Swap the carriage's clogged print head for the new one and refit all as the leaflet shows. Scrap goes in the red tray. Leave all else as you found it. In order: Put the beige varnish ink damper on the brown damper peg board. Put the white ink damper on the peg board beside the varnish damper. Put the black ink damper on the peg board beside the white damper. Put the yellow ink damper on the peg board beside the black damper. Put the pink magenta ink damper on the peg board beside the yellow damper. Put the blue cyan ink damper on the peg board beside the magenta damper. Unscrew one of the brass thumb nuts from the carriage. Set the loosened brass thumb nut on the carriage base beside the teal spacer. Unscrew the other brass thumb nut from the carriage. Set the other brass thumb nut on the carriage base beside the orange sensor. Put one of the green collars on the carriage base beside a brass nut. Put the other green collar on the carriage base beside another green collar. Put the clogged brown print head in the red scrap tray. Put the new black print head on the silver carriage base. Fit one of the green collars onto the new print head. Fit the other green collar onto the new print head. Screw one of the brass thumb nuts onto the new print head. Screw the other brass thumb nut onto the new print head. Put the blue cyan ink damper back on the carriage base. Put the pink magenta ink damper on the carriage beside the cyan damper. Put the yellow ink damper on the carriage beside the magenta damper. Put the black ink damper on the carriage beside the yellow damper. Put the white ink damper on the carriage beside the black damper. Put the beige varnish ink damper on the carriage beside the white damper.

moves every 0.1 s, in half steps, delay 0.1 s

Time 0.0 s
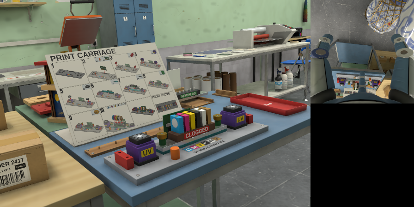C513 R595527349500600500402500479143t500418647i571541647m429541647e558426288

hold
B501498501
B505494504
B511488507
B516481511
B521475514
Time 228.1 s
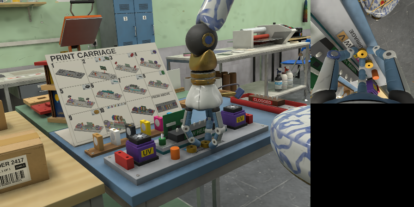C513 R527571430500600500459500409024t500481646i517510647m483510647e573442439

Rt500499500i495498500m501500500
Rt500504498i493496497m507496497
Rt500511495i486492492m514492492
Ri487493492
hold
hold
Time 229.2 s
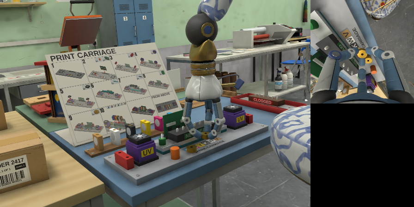C513 R528562432500600500472500404020t500482646i515508646m484508646e583437438

R522460545500414500500t500513494i483490490m517491491
R523478552500408500500t500514494i482490490m518491490
R526490557500406500500e550518549
R527496557500406500500e550524555
R529500558502408501500e550528553
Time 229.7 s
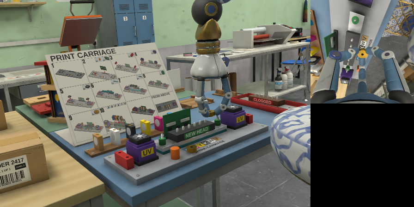C513 R534554445500600500550500414019t500483646i515509646m485509646e597440448

R529504560502416501500e548530548
R526508557502428501500
R519512541500454500500
R511514521500480500500
R505510508
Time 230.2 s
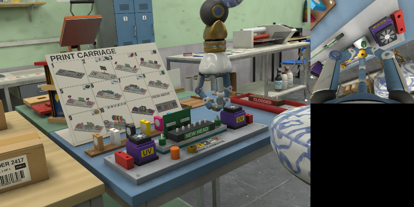C513 R540556458500600499591500458019t500483646i515509646m485509646e606446458

R501506503
hold
hold
R500500500
hold
hold
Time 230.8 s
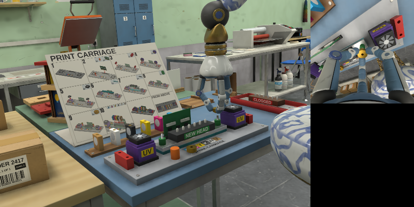C513 R541558458500600500591500459019t500483646i515509646m485509646e606447459

hold
R501502498502500501500t500513493i482489489
R502506494504500501500
R503508493506500502500
R501508496
R500508500
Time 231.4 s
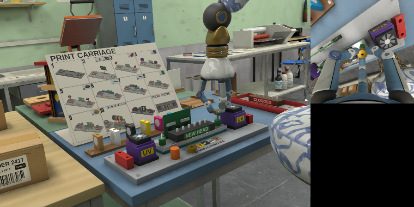C513 R541559457499600502591502459019t500483646i516509646m485509646e605446457

R499510502
R500512500
R501512498
R500508500
R502504501
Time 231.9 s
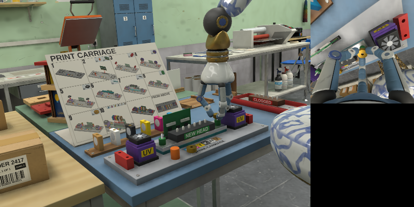C513 R541562458498600503591502459019t500483646i516508646m485508646e603447459

R500498500
hold
R500500500
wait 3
R502500501500532500500m517492491
R502500501499568502500
R501500498497592501500
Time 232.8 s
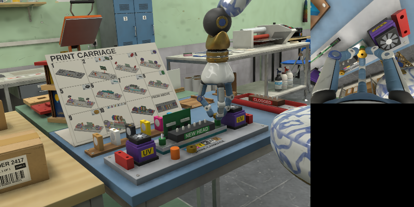C513 R541562458499600503583503445019t500482646i516508646m485508646e603446458

R502500501497604501500i482491490m516492492
R502500501499610502500
R501500498499608502500
R503500499497608503500
R503500499497608503500
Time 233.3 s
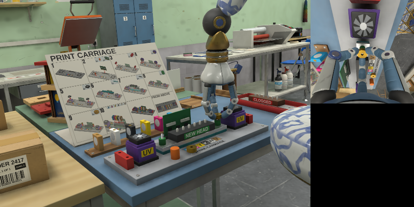C513 R541562458498600502492502400019t500482646i515508646m485509646e595439447

R503502499499608502500
R501502498499610502500
R501500498497610501500
R501502498497608501500t500513494i484490491
R501502498497608501500
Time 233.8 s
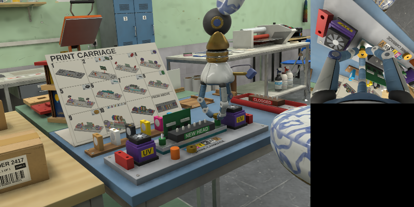C513 R541562458499600502417500445019t500483646i515508646m485509646e591436441

R501502498499608502500
R501502498499610502500
R501502498499608504500
R501502498499608504500
R501502498499608502500e488498487
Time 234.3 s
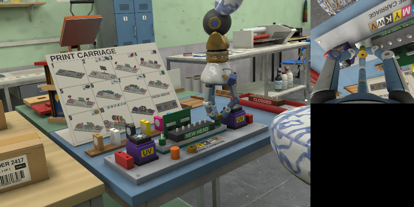C513 R541562458498600503413497550019t500483645i516508646m485509646e585435433

R501502498497608501500
R501502498497610503500t500512494i483491490m516490490
R501502498499608504500
R500502500499608502500
R500502500499610502500
